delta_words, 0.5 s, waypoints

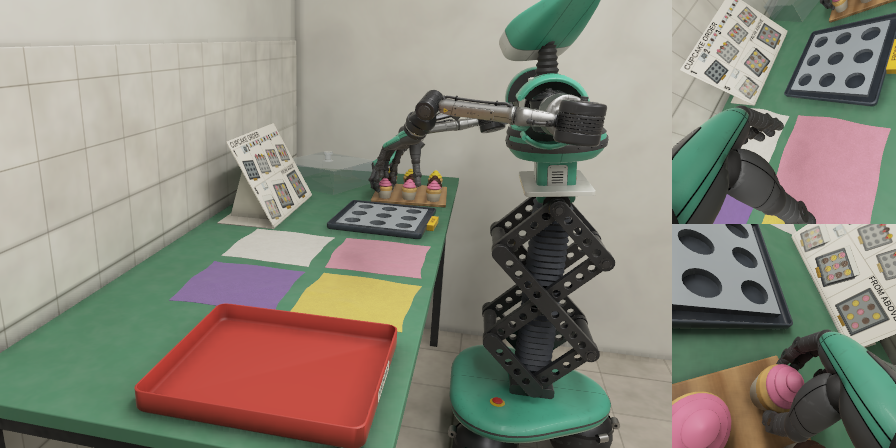R 186 536 2138, -1 100 0, -86 0 -51, 48, tips 15 14 124, 24 78 125, 6 77 125, -10 40 63, -21 39 56. L 180 352 1512, 0 100 -1, 52 -1 -85, 96, tips 15 12 123, 21 -106 124, 4 -106 125, -13 -107 122, -28 -104 102. Base. Camera 585, 1 30 95, 100 -2 0

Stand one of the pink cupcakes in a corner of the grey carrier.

R up 12 ccw 1 close 16t500505500i500497500m500496499r500501497l500502497 L up 1 B500500500
